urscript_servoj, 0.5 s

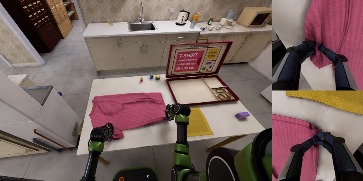R joints 17 -3 109 22 -73 146, 490 -304 45, 0 0 -100, -96 -29 0, 0, tips 0 -5 145, 12 6 147, -12 4 146. L joints -11 -19 119 5 -60 172, 399 153 18, 0 0 -100, 95 -30 0, 5, tips 0 10 145, 12 -12 146, -12 -11 147. Torso joints 644. Base. Head -6 49. Camera 110 -8 847, 66 -6 -75, -10 -100 0
servoj([0.2918, -0.0536, 1.9097, 0.3756, -1.2680, 2.5538]) # right
rq_move(255) # right
set_thumb([0.000, -0.005, 0.145]) # right
set_index([0.012, 0.006, 0.147]) # right
set_middle([-0.012, 0.004, 0.146]) # right
servoj([-0.1845, -0.3401, 2.0842, 0.0897, -1.0493, 3.0045]) # left
rq_move(245) # left
set_thumb([0.000, 0.010, 0.145]) # left
set_index([0.012, -0.012, 0.146]) # left
set_middle([-0.012, -0.011, 0.147]) # left
set_torso([0.644])
set_base([0.000, 0.000, 0.0000])
set_head([-0.0989, 0.8510])

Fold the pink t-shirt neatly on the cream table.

servoj([0.2915, -0.0524, 1.9088, 0.3750, -1.2686, 2.5544]) # right
set_thumb([0.000, 0.024, 0.127]) # right
set_index([0.012, -0.018, 0.134]) # right
set_middle([-0.012, -0.017, 0.134]) # right
servoj([-0.1859, -0.3352, 2.0745, 0.0887, -1.0486, 3.0064]) # left
rq_move(255) # left
set_thumb([0.000, 0.008, 0.145]) # left
set_index([0.012, -0.002, 0.146]) # left
set_middle([-0.012, -0.005, 0.146]) # left
